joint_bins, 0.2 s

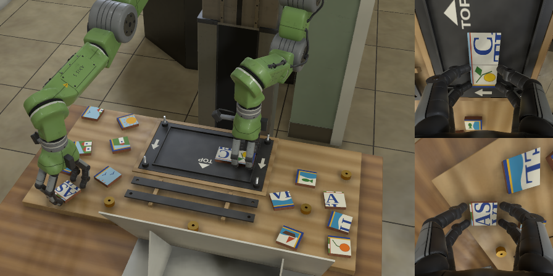R joints 5 39 22 25 147 104 -16, 651 -252 33, 0 0 -100, -92 38 0, 57, tips 18 -37 147, 18 36 147, -18 36 147, -18 -36 147. L joints -9 -3 8 110 115 154 126, 412 144 36, 0 0 -100, -100 -3 0, 45, tips 18 30 146, 18 -31 146, -18 -30 146, -18 30 146. Torso joints 797. Base. Camera 1417 334 1004, -72 -21 -66, -29 96 1

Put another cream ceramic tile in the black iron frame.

128 128 128 128 128 128 128 104 128 131 128 128 125 128 128 124 128 128 132 128 128 128 128 128 128 128 128 60 128 132 129 128 122 130 128 122 130 128 134 130 128 128 128 128
